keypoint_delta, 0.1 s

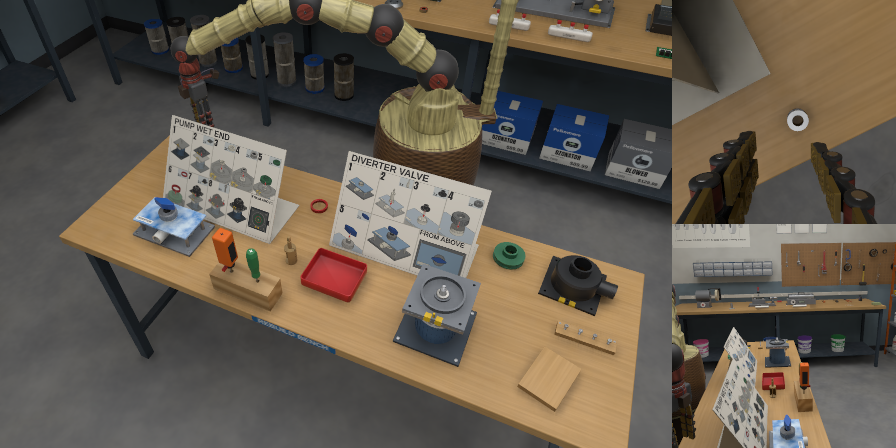R -478 1101 1527, 1 100 0, -63 1 78, 48. Base. Camera 1259, -1 72 69, 100 2 0

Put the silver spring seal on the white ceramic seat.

R491554511496500500498499502 B500500500
